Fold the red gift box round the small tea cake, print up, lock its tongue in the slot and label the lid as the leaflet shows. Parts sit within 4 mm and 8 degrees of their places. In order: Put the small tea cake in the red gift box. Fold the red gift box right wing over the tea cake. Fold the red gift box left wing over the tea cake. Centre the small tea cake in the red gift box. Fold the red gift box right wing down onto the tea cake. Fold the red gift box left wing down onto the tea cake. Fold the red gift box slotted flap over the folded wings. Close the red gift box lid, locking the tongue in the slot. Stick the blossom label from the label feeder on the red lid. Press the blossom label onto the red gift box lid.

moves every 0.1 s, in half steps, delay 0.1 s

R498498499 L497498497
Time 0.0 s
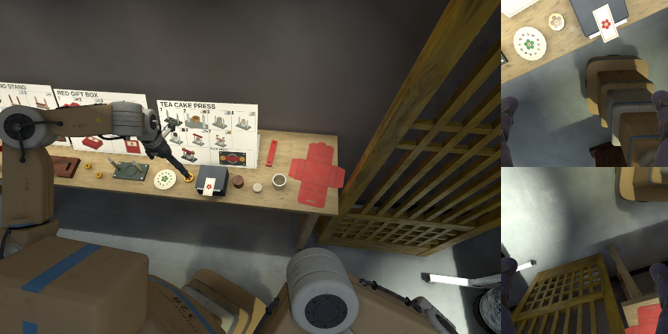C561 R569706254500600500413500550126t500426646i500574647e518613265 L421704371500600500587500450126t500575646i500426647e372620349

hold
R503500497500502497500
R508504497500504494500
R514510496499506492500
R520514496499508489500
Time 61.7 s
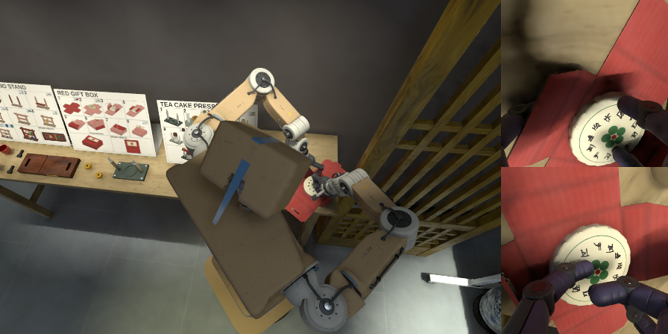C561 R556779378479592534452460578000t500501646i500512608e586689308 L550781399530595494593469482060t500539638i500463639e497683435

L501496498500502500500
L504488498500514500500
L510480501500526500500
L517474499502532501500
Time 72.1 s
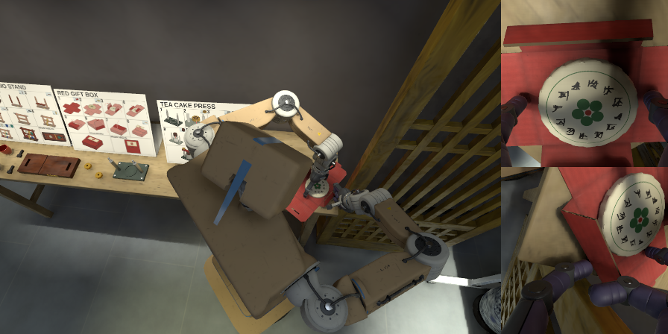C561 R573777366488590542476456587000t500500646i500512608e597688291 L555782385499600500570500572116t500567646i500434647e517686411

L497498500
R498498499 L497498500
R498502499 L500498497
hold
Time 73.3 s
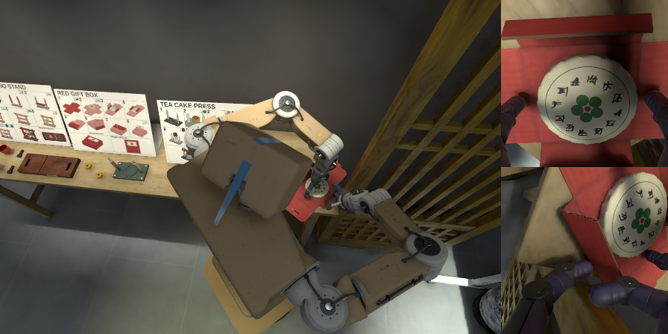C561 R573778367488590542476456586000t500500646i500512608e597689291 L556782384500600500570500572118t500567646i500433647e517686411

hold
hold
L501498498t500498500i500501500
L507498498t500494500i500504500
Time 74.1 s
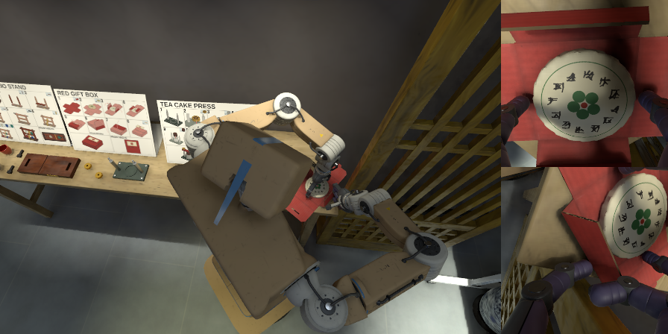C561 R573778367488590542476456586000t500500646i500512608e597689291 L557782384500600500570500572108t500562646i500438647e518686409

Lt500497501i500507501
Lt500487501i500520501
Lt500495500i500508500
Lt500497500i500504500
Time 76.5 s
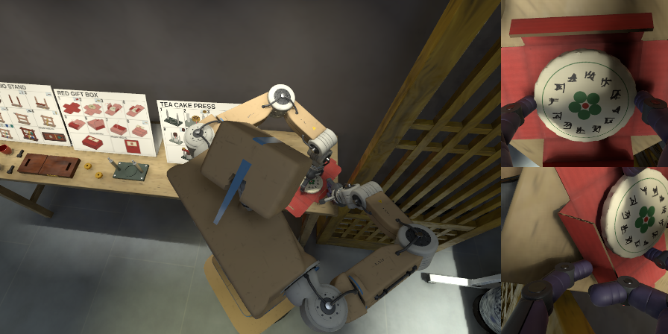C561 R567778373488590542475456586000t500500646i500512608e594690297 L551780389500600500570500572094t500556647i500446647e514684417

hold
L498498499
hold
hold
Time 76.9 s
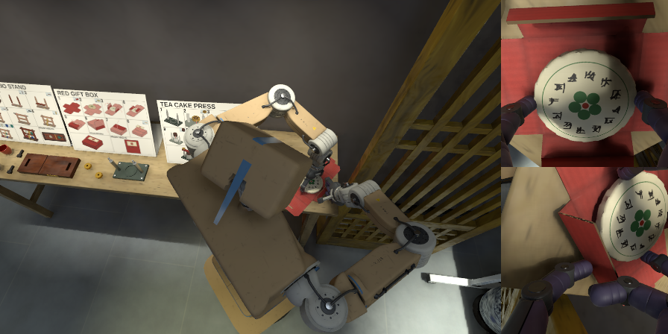C561 R566778373488590542475456586000t500500646i500512608e593690298 L551780389500600500570500572094t500556647i500446647e514684417

R498498496 L494498500
R497498492500498500500 L492500503
R487500484500490500500 L492502503500502500500
R480500477500486500500 L494504500
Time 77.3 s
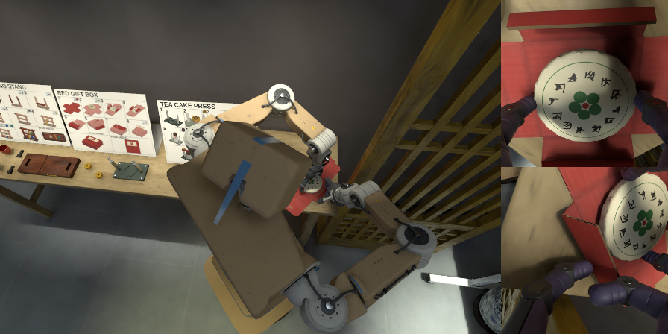C561 R566778372487590542474456586000t500500646i500512608e594690297 L550781389500600500570500572094t500556647i500446647e513685417

R485498484500490500500 L497504497
R494498495 L498502499
hold
hold
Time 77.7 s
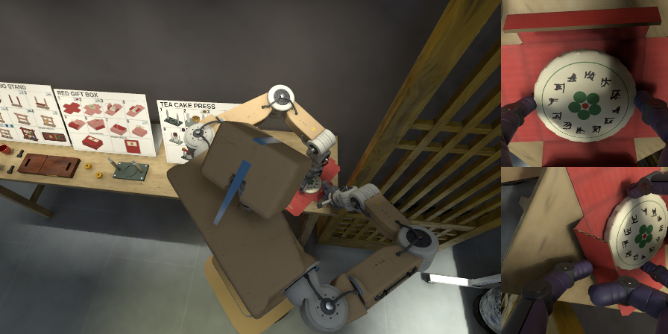C561 R564778370485590541469456584000t500500646i500512608e594691296 L550782389500600500570500571094t500556647i500446647e513685417

hold
Lt500491500i500514500
Lt500501500i500501500
L498496499t500502500i500498500
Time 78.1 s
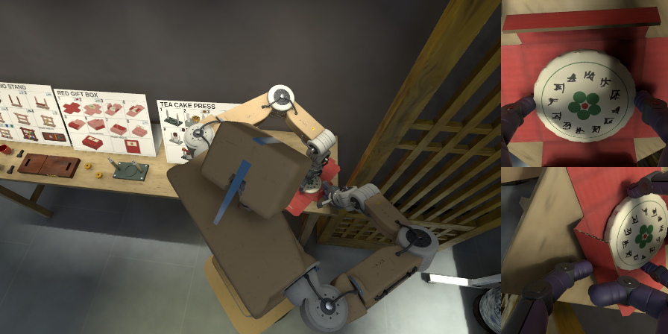C561 R564778370485590541469456584000t500500646i500512608e594691296 L550782389500600500570500571095t500556646i500445647e513685417

Lt500504500i500496500
Lt500506500i500494500
hold
Lt500502500
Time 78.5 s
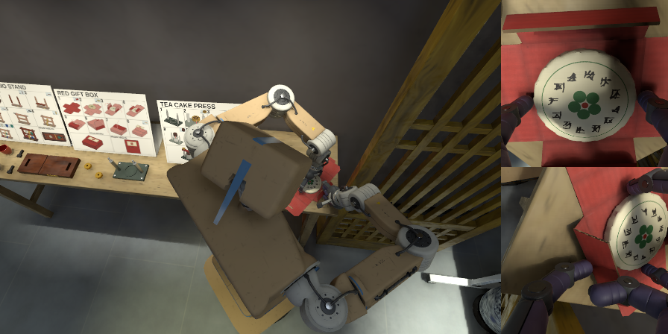C561 R564778370485590541469456584000t500500646i500512608e594691296 L550782389500600500570500571106t500562646i500440647e513685417

hold
hold
hold
L497498500498500496500
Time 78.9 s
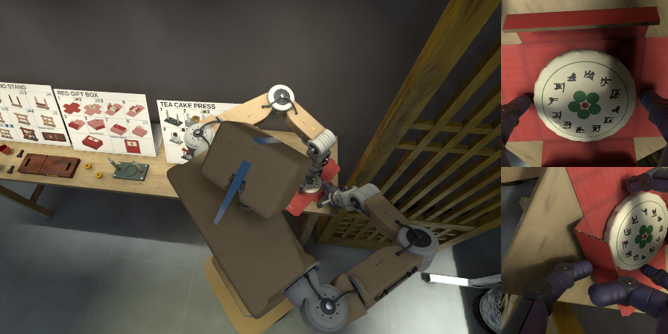C561 R564778370485590541469456584000t500500646i500512608e594691296 L550782389500600500570500571108t500563646i500438647e513685417

L495496503494500492500
L493496505486500485500
L493498502480500480500
L495498503477500478500
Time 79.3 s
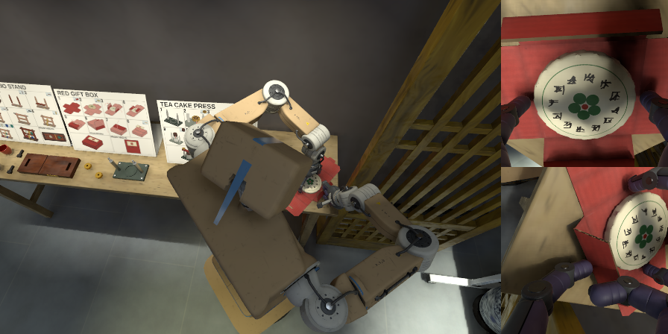C561 R564778370485590541469456584000t500500646i500512608e594691296 L550782390508599493570500571108t500563646i500438647e509686423

L495498503476500476500
L496500502482500482500
L497506500
L500508497
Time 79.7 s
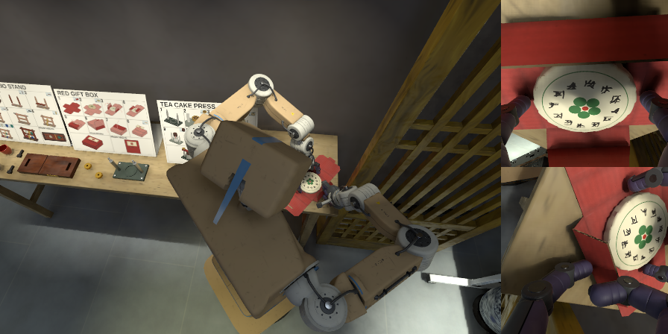C561 R563778370485590541469456584000t500500646i500512608e594691296 L549782390521595479570500571108t500563646i500438647e497690435

L498510496
L497510497
L497510497t500499500
hold
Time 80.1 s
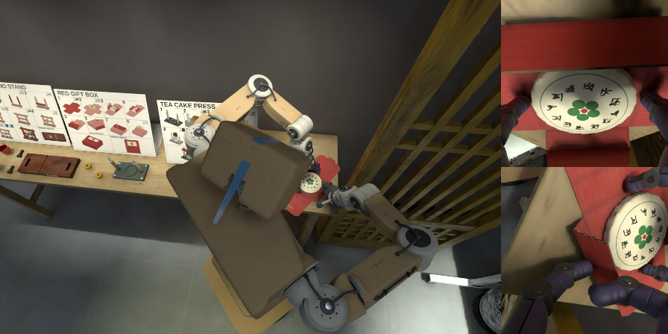C561 R563778370485590541469456584000t500500646i500512608e594691296 L549783390522595478570500571109t500563646i500438647e496691435

hold
R496496502500496500500 Lt500499500i500501500
R489494506500492500500
R484490513500492500500
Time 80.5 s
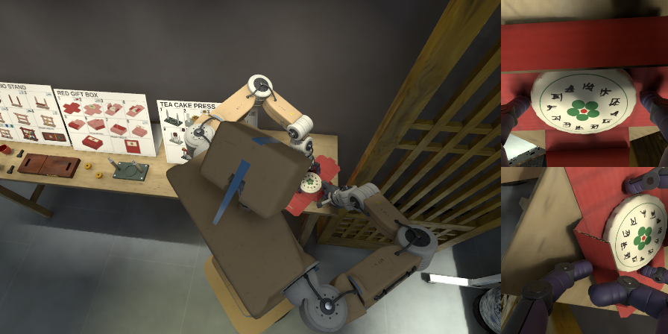C561 R563778370484590541467456584000t500500646i500512608e594691296 L549783390522595478570500571109t500563646i500437646e496691435

R481488516500494500500e488488524
R481490516500494500500 Lt500498500
R484494513500494500500
R491494508500494500500
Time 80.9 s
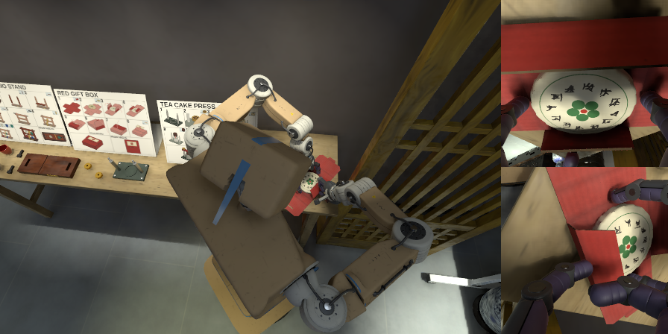C561 R559776374482590540463456582000t500500646i500512608e592689300 L549783390522595478570500571110t500563645i500437646e496691435

R495492503500496500500 Lt500498501i500502501
R497488500498496499500t500501500
R497486500497494497500t500502500
R491490508497494497500
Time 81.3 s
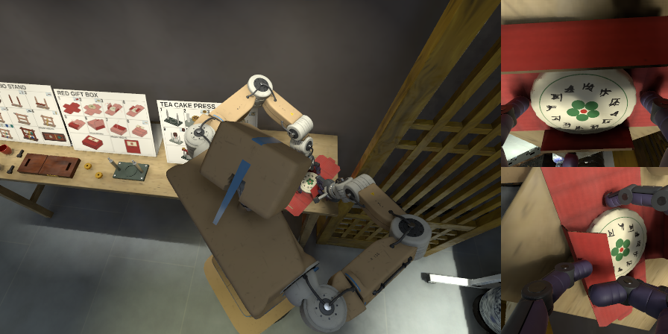C561 R558775375481590538460457581000t500500646i500512608e591687302 L549783390522595478570500571110t500563646i500437646e496691435

R485496514497496497500t500501500 Li500503502
R483502514496496499500
R483504514496496499500
R488506508498496499500
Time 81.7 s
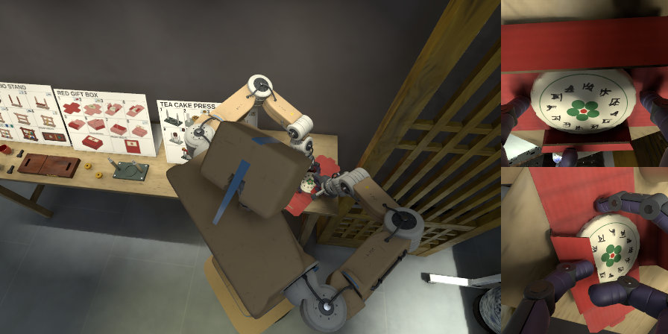C561 R555775378481592535456460580000t500501646i500512608e588686307 L549783390522595478570500571109t500563646i500437647e496691435

R495506503 Lt500497501
R501504498t500499500 Li500503501
R502504494
R502506494
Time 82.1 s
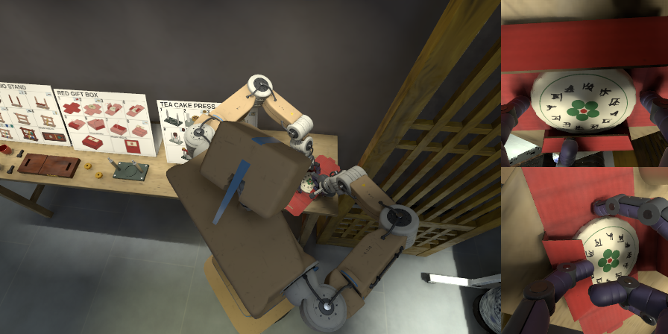C561 R555776379481592534455461580000t500501646i500512608e586687309 L549783390522595478570500571109t500563646i500437647e496691435

R502506494 Lt500497501
R501506496t500498500 Li500504501
R501504496
R501502496t500498501
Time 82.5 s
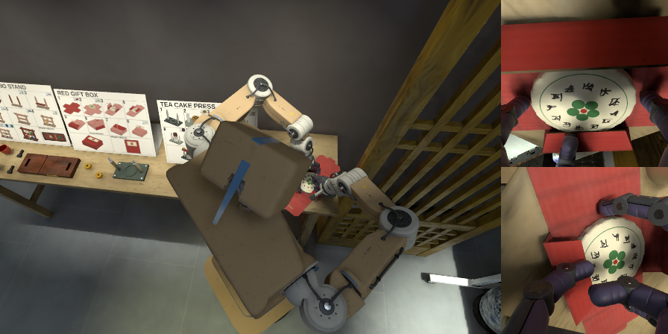C561 R555778378481592534455461580000t500501645i500512608e586689308 L549783390522595478570500571109t500563646i500438647e496691435

R500502497t500498501
hold
Rt500498501
Lt500496501
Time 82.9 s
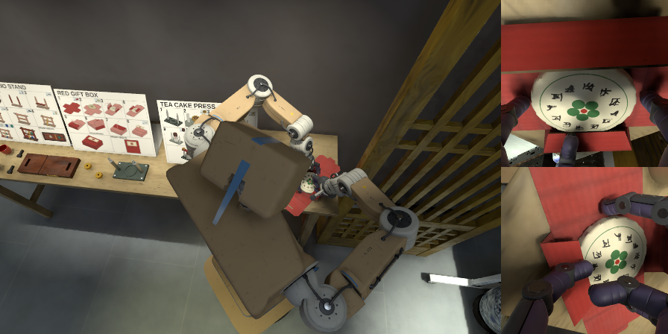C561 R555778378481592534454461580000t500500646i500512608e586689308 L549783390522595478570500571109t500563646i500438647e496691435

hold
hold
R498498496500502500500
R502486491506508502500t500499501
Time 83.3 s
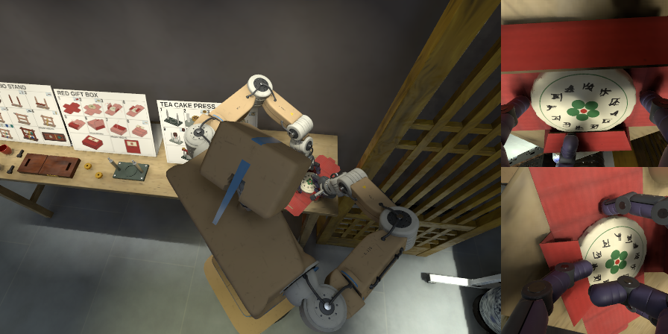C561 R555778378481592534455461580000t500500646i500512608e586689308 L549783390522595478570500571109t500563646i500437647e496691435

R507474485509514505500 Li500505501
R515468479507512504500
R521472476
R524494476
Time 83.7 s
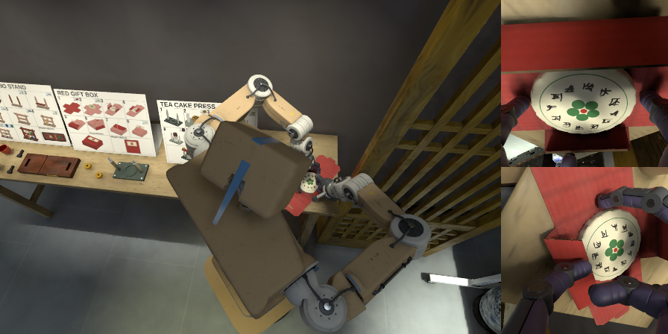C561 R558773375482590540462456581000t500499647i500512608e591688302 L549783390522595478570500571109t500563646i500437646e496691435

R524516476t500501499
R520528477e509514484 Lt500496501
R516532482e505518488
R508530491e500518497
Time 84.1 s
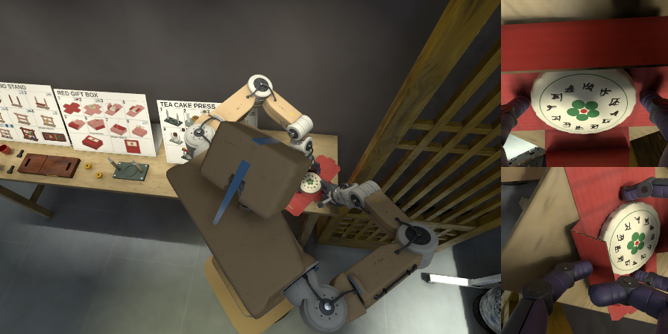C561 R563777370482590540462456581000t500500646i500512608e594689297 L549783390522595478570500571109t500563646i500437646e496691435

R498524499 Li500506502
R493512505
R492504506 Lt500495501
R489496506
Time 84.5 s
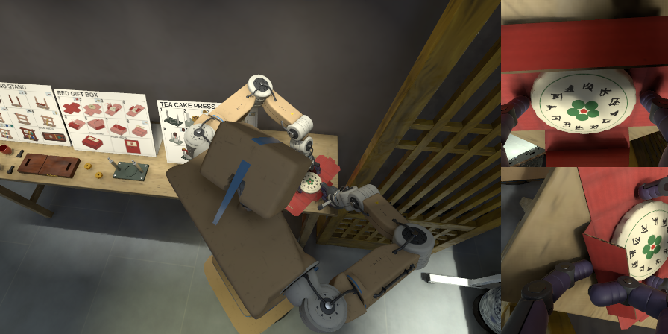C561 R563782370482590540462456581000t500500646i500512608e593692297 L549783390522595478570500571109t500563646i500437646e496691435

R489490506
R488488508
R488490508
R489492506t500501500 Lt500495500i500507501
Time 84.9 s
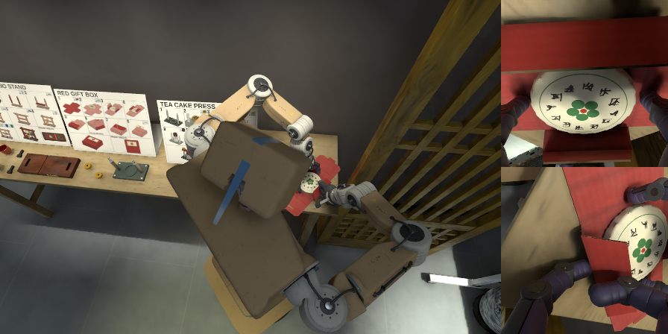C561 R561781372482590540462456581000t500499646i500512608e592692299 L549783390522595478570500571109t500563646i500437647e496691435

R491494508
R491496508
R489496506 Lt500495501
R489498506t500502499
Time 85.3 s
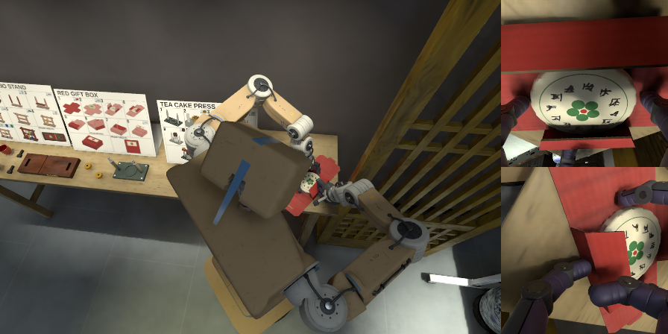C561 R559780374482590540462456581000t500498647i500512608e591691301 L549783390522595478570500571109t500563645i500437646e496691435

R490500505t500503499
Rt500504499 Li500507502
R494498500t500504498
Rt500505498 Lt500494502i500508502
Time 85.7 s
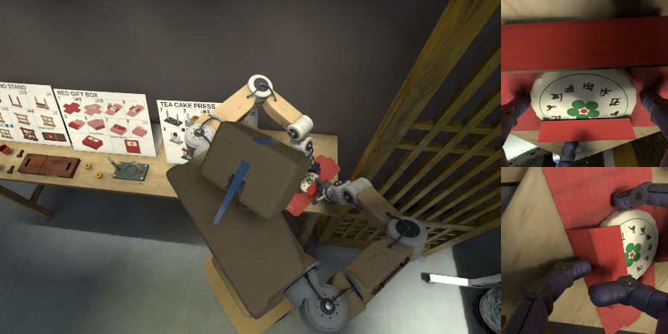C561 R558780375482590540462457582000t500498647i500512608e590692302 L549783390522595478570500571109t500563645i500437646e496691435

hold
hold
Rt500505497
Rt500506497 Li500508503
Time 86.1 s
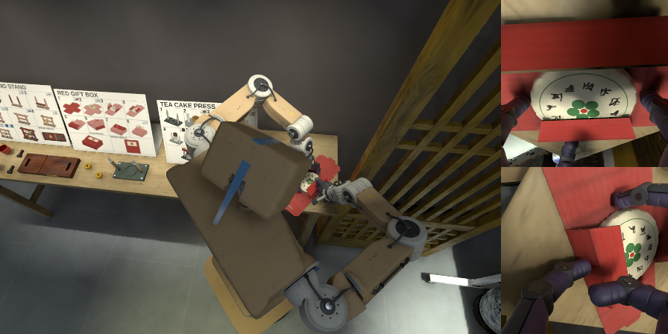C561 R558780375482590539462457582000t500498647i500512608e590692302 L549783390522595478570500571109t500563646i500437646e496691435

hold
hold
hold
R501498496t500506497
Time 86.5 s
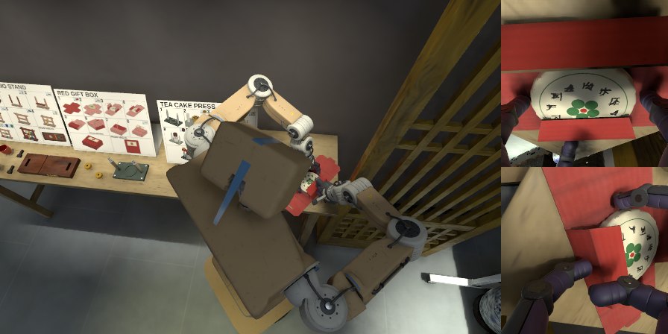C561 R558780375482590539462457582000t500499647i500512608e590692302 L549783390522595478570500571109t500563646i500438647e496691435

R508498491 Lt500495501i500506501
R513496485 Lt500493501i500510501
R514492483t500501499 Lt500489501i500515502
R510484488
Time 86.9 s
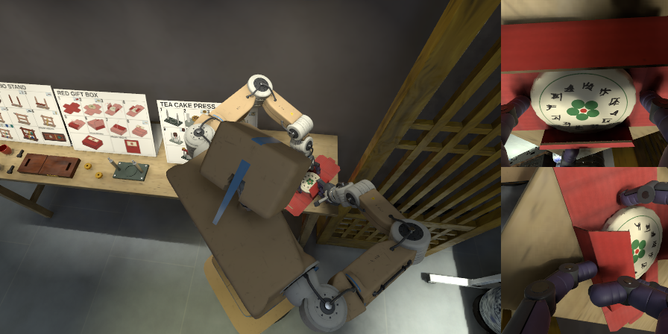C561 R560780373482590540462456581000t500504644i500512608e592691300 L549783390522595478570500571109t500563646i500437647e496691435

R504476493t500498501 Lt500492501i500512502
R497472500t500496502 Lt500496501i500509502
R491472508 Lt500497501i500507501
R491482508 Lt500499501i500505501
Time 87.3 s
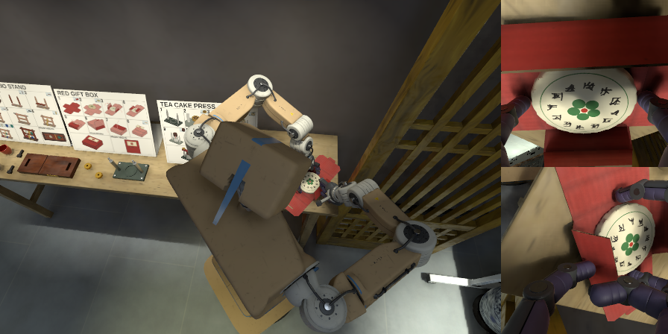C561 R561775372482590540462456581000t500502645i500512608e593689298 L549783390522595478571500571106t500560646i500438647e496691435

Rt500499501 Li500504501
R500498497 Lt500500501i500503501
Lt500501500
Li500502501
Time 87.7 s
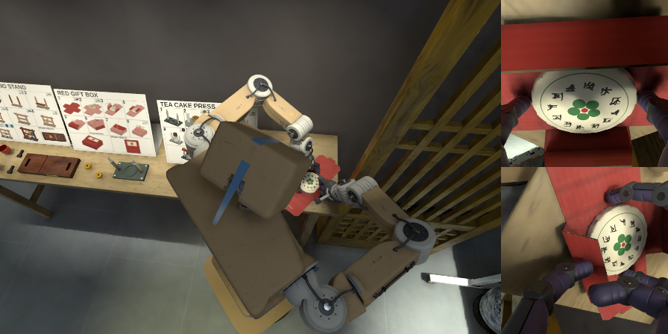C561 R560774373482590540462456581000t500500646i500512608e593687299 L549783390522595478570500571106t500560647i500438647e496691435

R497500500
R495502503
R491502508498498499500
R487502512496496499500
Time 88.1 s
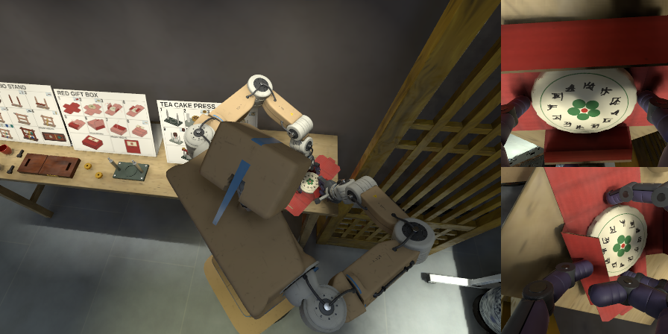C561 R560774373482590540462456581000t500500646i500512608e592688300 L549783390522595478570500571106t500560646i500438647e496691435

R487502512496496499500
R485504511497496497500
R487504510497494497500
R489506509497492497500e482494524
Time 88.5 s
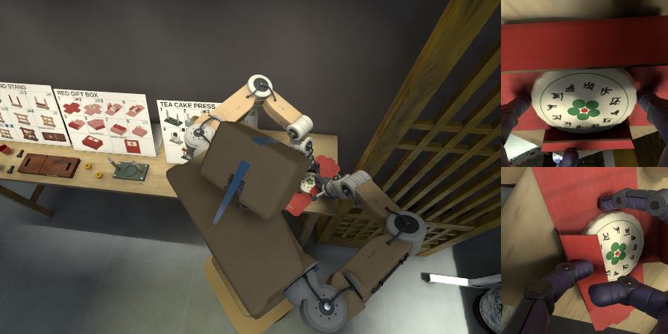C561 R556776377481591536458459581000t500500646i500512608e589688305 L549783390522595478570500571106t500560646i500438647e496691435

R495506503498494499500t500499500
R497504500 Li500501500
R498506499
R500506497
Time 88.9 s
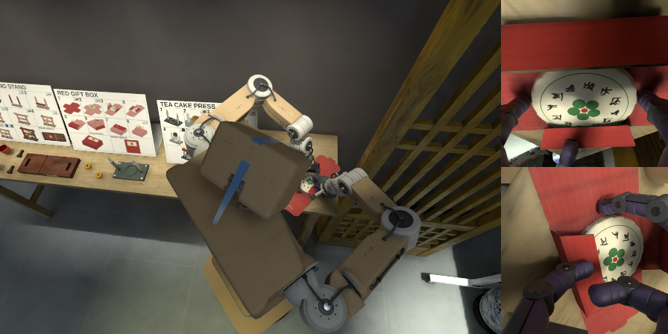C561 R555777378481592534455461580000t500501645i500512608e587687308 L549783390522595478570500571106t500560646i500438646e496691435

R500504497
Rt500496502
hold
Rt500494503
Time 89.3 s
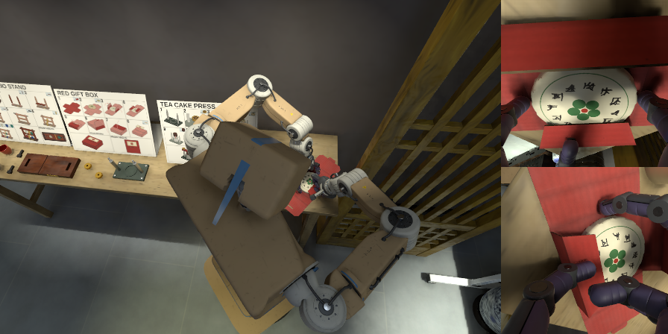C561 R555777378481592534455461580000t500503644i500512608e587688308 L549783390523595478570500571106t500560646i500438646e496691435

hold
Rt500493503 L497508497t500502500i500500501
Rt500493504 L497504497t500504500i500499501
Rt500492504 L498502499t500505500i500497501
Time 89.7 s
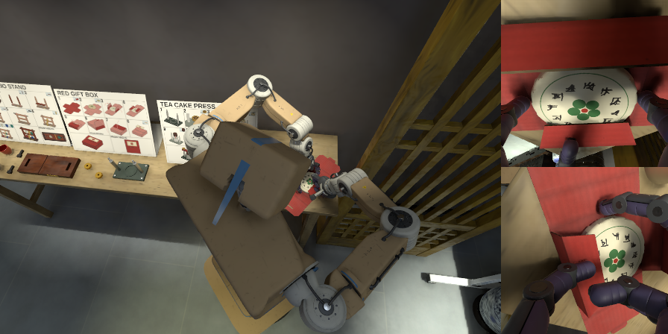C561 R555777378481592534455461580000t500503645i500512608e587688308 L549783390522595478570500571106t500561646i500438646e496691435

L498500499
Rt500492504 L497496497t500503500i500497500
Rt500491504 L497490497i500497499
L494478500i500499500
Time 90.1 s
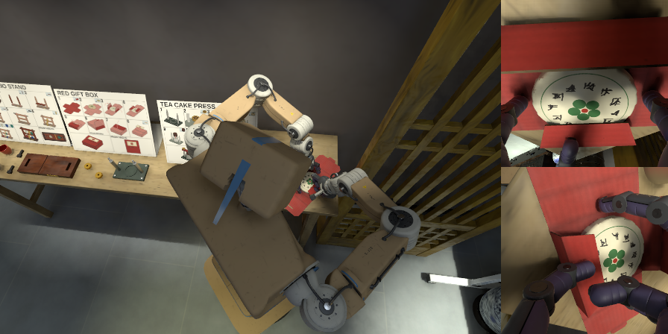C561 R555777378481592534455460580000t500502645i500512608e587688308 L549782390522595478570500571114t500566646i500435647e496691435

R501504496t500491504 L492466503t500499500
Rt500490505 L492460506i500501500e489472509
L492464506500500500500i500501500e491472508
L496478502
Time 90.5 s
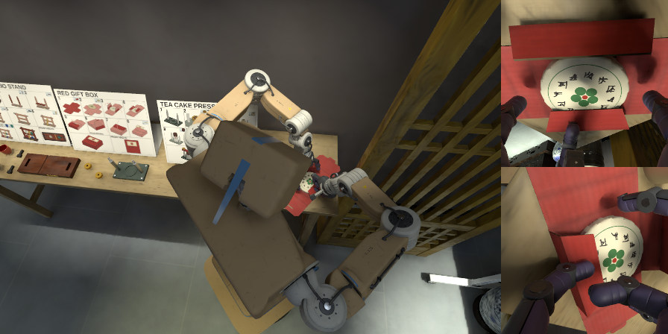C561 R555777378481592535455460580000t500501646i500512608e587688308 L548775392522595478570500571114t500566646i500435647e494687437

hold
Rt500489505 L500496497
hold
L498496499501502498500t500495500i500505500
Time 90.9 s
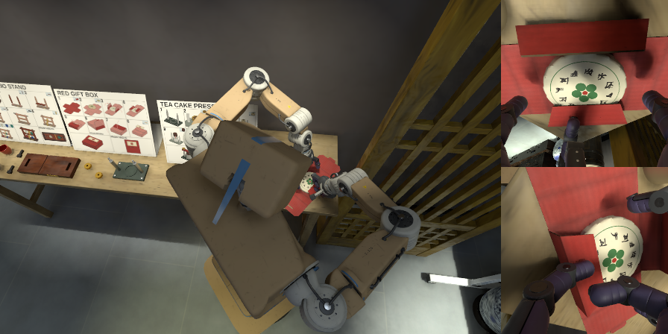C561 R555777378481592535455460580000t500501646i500512608e587688308 L547774392522595478570500571114t500565646i500435647e494684438

L496486510507518495500t500489500i500511500
Rt500488505 L494476519512534492500i500511500
L493472520513540490500t500492500i500511500
L493472520515540489500t500495500i500511500
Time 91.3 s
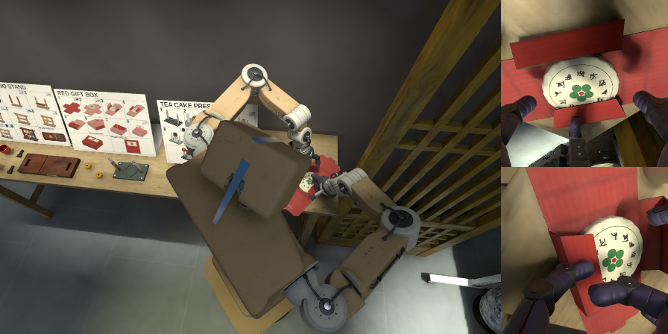C561 R555777378481592535455460580000t500501646i500512608e587688308 L547771395523595480581493558093t500555646i500446647e492682439

Rt500488505 L492472522515542489500t500496500i500511497
L493474520513542490500t500494499i500511492
L493482518513542490500t500493499i500506495
Rt500487505 L494492516515542489500t500492496i500504495
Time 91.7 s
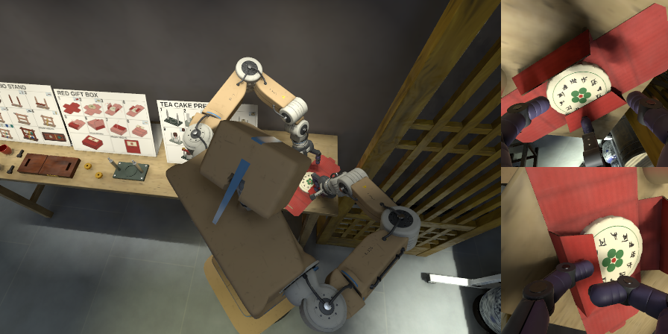C561 R555777378481592535455460580000t500501646i500512608e587688308 L545765400525595482594481528072t500548646i500460642e488677441

L495498515516542490500t500492493
L495502512515540492500t500498501i500507497e497490500
L494508510515540492500t500491503i500516496
L493510508515542492500t500498496i500499500
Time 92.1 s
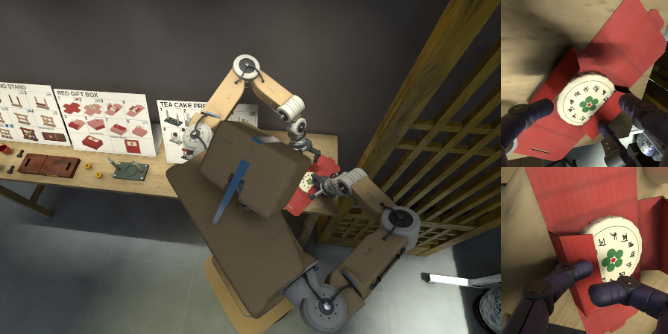C561 R555777378481592535455460580000t500500646i500512608e587688308 L544766404527595485596472495060t500541643i500465638e486674442

L493510508516542490500t500494497i500503500
L495512509515538492500t500491495i500507498
L496518505510522495500t500502498i500494501
L501526498504508498500
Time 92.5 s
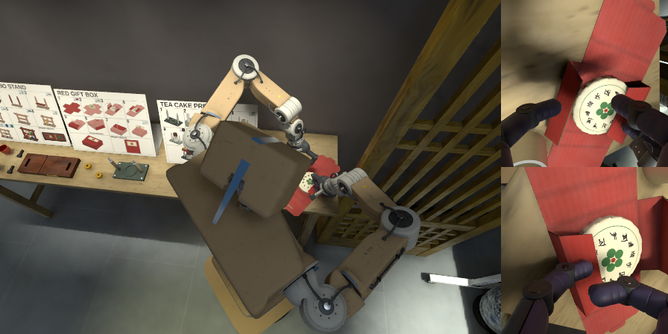C561 R555777378481592535455460580000t500500646i500512608e587688308 L543769406528595487589469467046t500533640i500471637e485675442

Rt500487506 L501528496t500507499
L501530496
L502532494
L505536491
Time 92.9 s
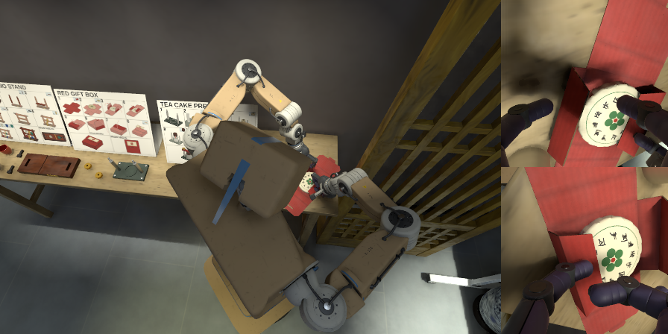C561 R555777378481592535455460580000t500500646i500512608e587688308 L543775406528595488588469463059t500538638i500463639e486679442

Rt500487505 L504522493
hold
hold
hold
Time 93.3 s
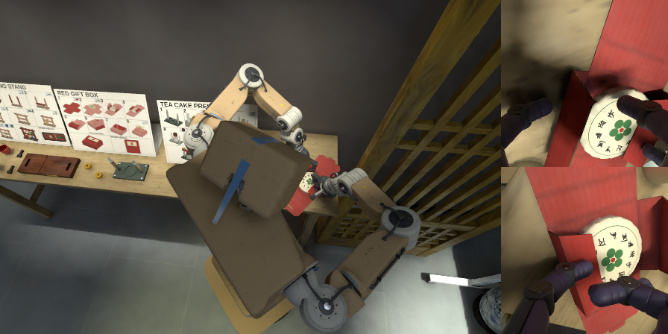C561 R555777378481592535455460580000t500500646i500512608e587688308 L544781405528595488588469463059t500538638i500463639e488683441

hold
hold
hold
L503498497
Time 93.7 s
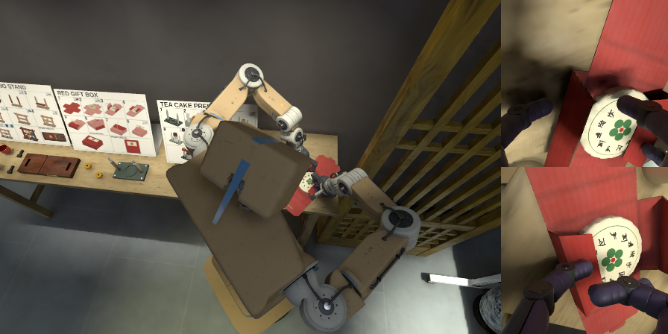C561 R555777378481592535455460580000t500500646i500512608e587688308 L544780405529595488588469463059t500538638i500463639e488683441

hold
hold
hold
L504500493
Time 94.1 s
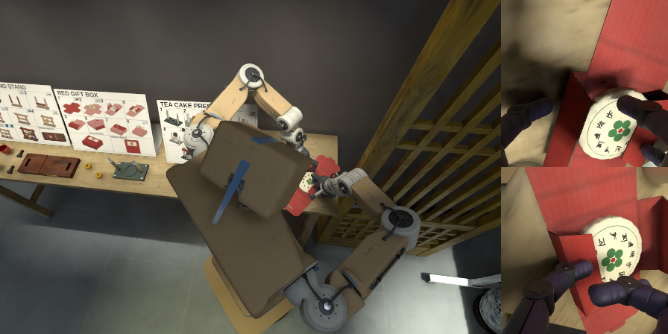C561 R555777378481592535455460580000t500500646i500512608e587688308 L545781405529595488588469463059t500538638i500463639e488683441

L508502488500498500500
L509500487
L506498490
Rt500486505 L508492491
